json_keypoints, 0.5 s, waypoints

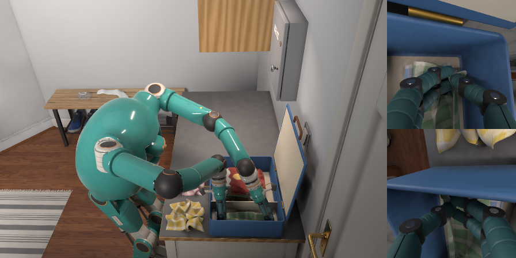R 504 -184 53, 16 -35 -92, -21 90 -38, 0, tips 0 -5 146, 12 7 147, -12 7 148. L 690 -142 53, 50 -29 -82, 12 -91 40, 0, tips 0 7 146, 12 -5 148, -12 -5 147. Base. Camera 713 -1084 1187, -26 76 -59, 95 29 -4
{"right": {"points": [484.6, -141.9, 163.2, 506.1, -193.3, 56.5, 502.0, -175.3, 48.8], "thumb": [0.0, -4.7, 146.3], "index": [11.5, 7.0, 147.4], "middle": [-11.5, 6.8, 147.8]}, "left": {"points": [630.7, -106.5, 151.0, 691.4, -150.7, 56.9, 689.0, -132.5, 49.0], "thumb": [0.0, 6.7, 145.9], "index": [11.5, -5.1, 147.5], "middle": [-11.5, -4.8, 147.0]}, "base": [0.0, 0.0, 0.000]}

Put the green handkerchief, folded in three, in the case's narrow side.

{"right": {"points": [485.8, -151.2, 168.9, 501.7, -178.8, 52.8, 497.1, -159.6, 49.3], "thumb": [0.0, 12.9, 136.3], "index": [11.5, -7.2, 141.2], "middle": [-11.5, -7.4, 141.3]}, "left": {"points": [633.5, -112.8, 158.3, 689.2, -138.2, 54.6, 685.7, -118.6, 49.9], "thumb": [0.0, -10.0, 136.9], "index": [11.5, 8.4, 141.2], "middle": [-11.5, 8.5, 140.8]}, "base": [-0.1, -0.1, 0.000]}
